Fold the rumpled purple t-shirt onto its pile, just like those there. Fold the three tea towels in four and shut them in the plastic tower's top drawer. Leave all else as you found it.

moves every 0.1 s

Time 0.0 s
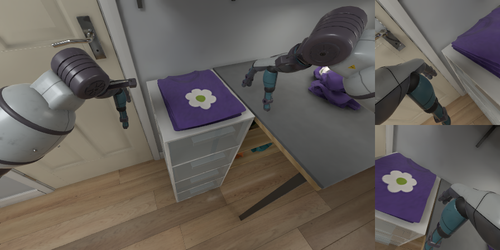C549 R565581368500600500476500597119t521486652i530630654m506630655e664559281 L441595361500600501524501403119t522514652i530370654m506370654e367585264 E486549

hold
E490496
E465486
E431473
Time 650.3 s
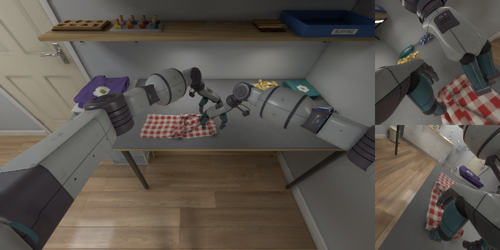C549 R537652391500600501400500507073t521511653i530605655m506604654e632581307 L534651422500600500400500497072t521488654i530396655m506396654e442577338 E500549

R478481499e494493510 L479480500
R465493501e484499516 L465494502
R456501502e478504518 L458502503
R455499503e476503518 L457500503
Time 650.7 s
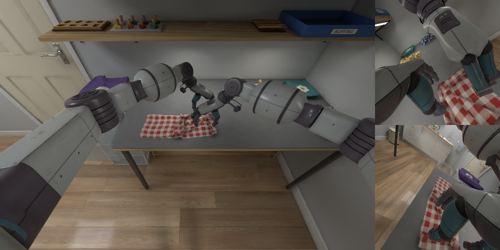C549 R524647391500600500400500507073t521511653i530604655m506604654e627579312 L522646422500600500400500497072t521488654i530396655m506396654e429575337 E500549

R456499501e475503517 L458499502
R458500500e474504516 L459500501
R458500500e474504516 L459500501
R458500502e473503516 L459500501
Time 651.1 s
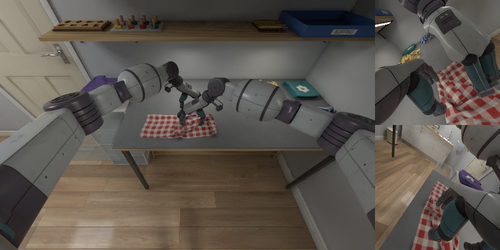C549 R505647392500600500400500507073t521511653i530604655m506604654e615581320 L504645423500600500400500497072t521488654i530396655m506396654e417575334 E500549

R457501501e472504515 L458501502
R456500501e471503515 L458500502
R457500501e470502514 L458499502
R458500501e469502513 L459500501
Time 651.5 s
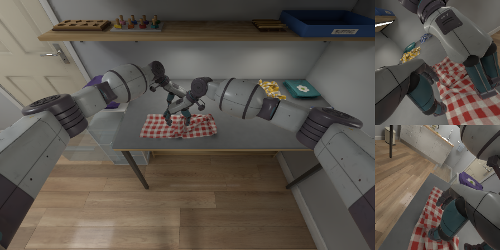C549 R487647392500600500400500507073t521511653i530604655m506604654e603582326 L486646423500600500400500497072t521488654i530396655m506396654e407575330 E500549

R457499501e468502513 L459499502
R457500501e467502512 L459501501
R457500501e466502511 L458501502
R457500501e465500510 L458500503
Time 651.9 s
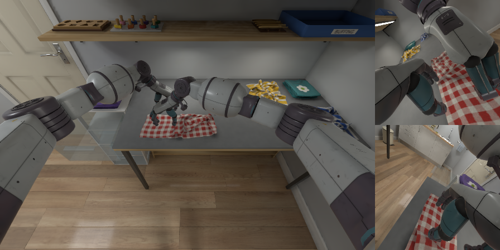C549 R469647392500600500400500507073t521511653i530604655m506604654e588583332 L468645424500600500400500497072t521488654i530396655m506396654e398574326 E500549

R457506501501501499500 L460506501500502499500
R458512501 L461513501500503498500
R458514501500501498500 L463516501499503497500
R459515501500501498500 L463514502499503497500
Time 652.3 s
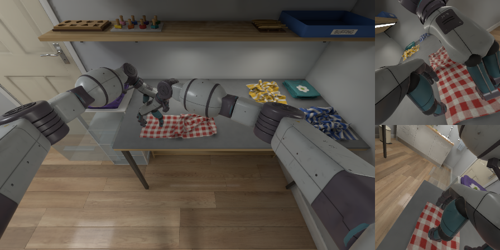C549 R451651393502600499400502508073t521511653i530604655m506604654e571584335 L452650424504600500400504501072t521488654i530396655m506396654e395577324 E500549

R458514501501501498500e457500504 L462514502500503497500e500502499
R462514500501502498500e460499503 L465514501500503498500
R476507500 L478508500500502499500
R492503500
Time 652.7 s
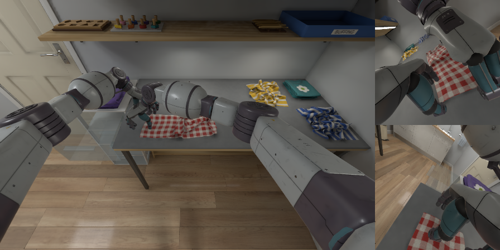C549 R436656393505600499401505510073t521511653i530605655m506604654e555584336 L438655424508600499400508505072t521488654i530396655m506396654e396578324 E500549

hold
hold
hold
hold
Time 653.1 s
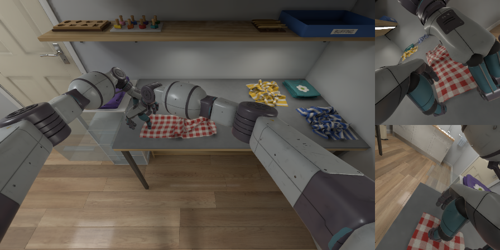C549 R436656393505600500401505510073t521511653i530604655m506604654e554585336 L438655424507600499400507505072t521488654i530396655m506396654e395578324 E500549

R498501500 L498501500
hold
L499500500
hold
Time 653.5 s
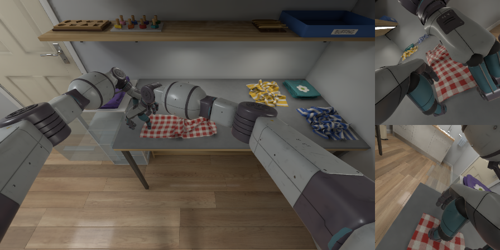C549 R435656393505600500401505510073t521511653i530604655m506604654e554585336 L438655424507600499400507505072t521488654i530396655m506396654e396578324 E500549

L500500500
hold
R500502499500499500500 L501503499
R502506498500498500500 L503507498500499500500
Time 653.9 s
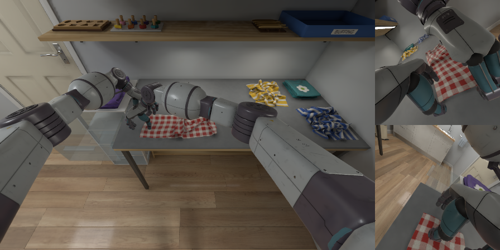C549 R436657393505600500401505509073t521511653i530605655m506604654e554585336 L438656424507600499400507505072t521488654i530396655m506396654e396578324 E500549

R503510498500498500500 L505510498
R503511498500498500500 L505510498500499500500
R503510499500498500500 L505510498
R503510498500498500500 L505511498500499500500
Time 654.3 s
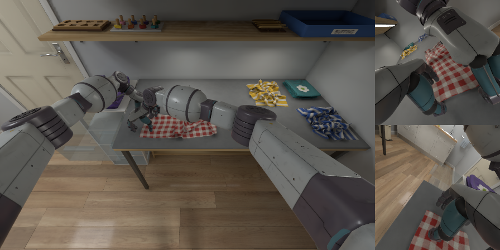C549 R437661392505600500400505506073t521511653i530604655m506604654e554587335 L440660423507600499400507503072t521488654i530396655m506396654e396580323 E500549

R502512498500498500500 L504512498
R501513499 L502513499
R501511500 L500511499
hold
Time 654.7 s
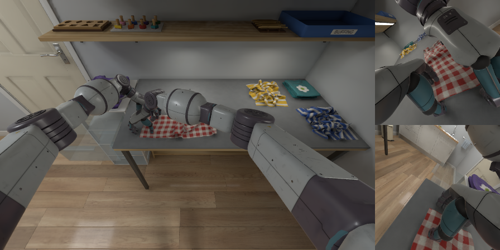C549 R437665392504600500400504505073t521511653i530604655m506604654e554590334 L441664423507600500400507503072t521488653i530396655m506396654e398582323 E500549

hold
hold
Lt501500500
Rt500506500i500497500m500497500 L500505501t501497500i500503500m500503500
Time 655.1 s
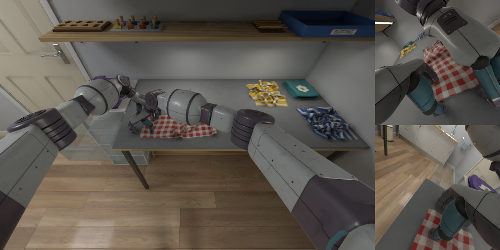C549 R437665392503600500400503505072t521511653i530604655m506604654e554590334 L441664423506600499400506503072t521488653i530396655m506396654e398582323 E500549

R502504501t500508500i500496500m500495500 L501505501t501496500i500504500m500505500
R503504501i500495500 L502505500t500495500i500504500m500505500
R504504501t500505500m500495500 L503505500t500495500i500505500m500505500
R504504501m500495500 L504504500i500505500m500505500
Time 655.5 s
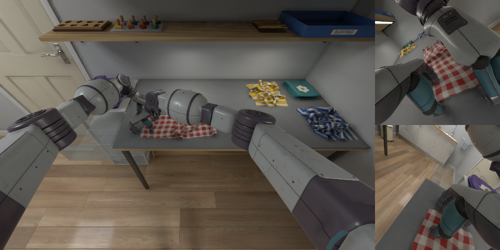C549 R438665392503600500400503505061t522520653i530604655m506598654e555590334 L441664423505600499400505503066t521488653i530402655m506402654e398582324 E500549

R505504501t500503500m500495500 L505504500i500505500m500505500
R505504501t500503500m500495500 L505505500i500506500m500505500
R505505501t500503500m500495500 L504505501i500506500m500505500
R505505501t500503500m500495500 L504505501i500506500m500505500
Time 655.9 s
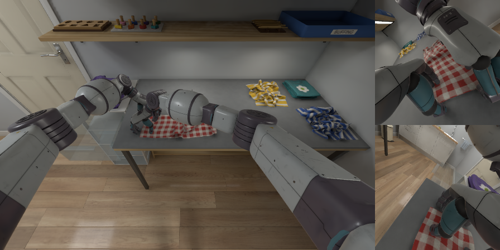C548 R439665392503600500400503505054t522523653i530604655m506591654e556591334 L443664423505600499400505503060t521489653i530409655m506408654e398583324 E500549

R505505501t500503500m500495500 L504505500i500507500m500505500
R505505501t500503500m500495500 L505505500i500506500m500505500
R505505501t500503500m500495500 L505505500t500493500i500507500m500505500
R505505501t499503500m500495500 L505505500i500507500m500505500
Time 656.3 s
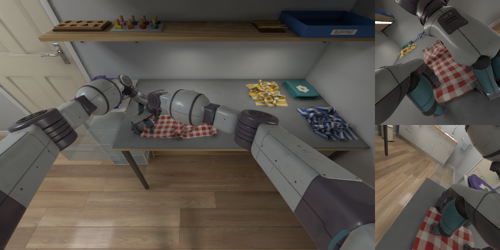C549 R440665392503600500400503505048t522526653i530604655m506585654e557591334 L444664423505600500400505503053t521489653i530418655m506415654e398583324 E500549

R505505501t499503500m500495500 L505505500t500492500i500507500m500505500
R505505501t500503500i501500500m500495500 L505505500t501491500i500507499m500505500
R505505501t500503500m500495500 L505505500i500507499m500505500
R505505501t500503500m500495500 L505505500t501491500i500506500m500505500
